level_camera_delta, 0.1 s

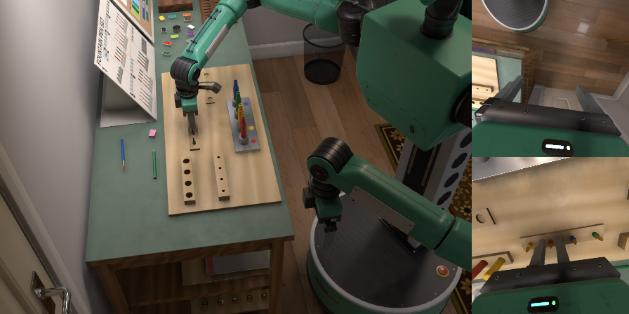R -188 1193 1266, 0 100 0, 12 0 -99, 21. L 157 986 702, 0 100 0, 13 0 -99, 110. Base. Camera 1230, -3 73 68, 100 4 0

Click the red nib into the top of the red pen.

R500499500500500500479 L500500500 B500500500
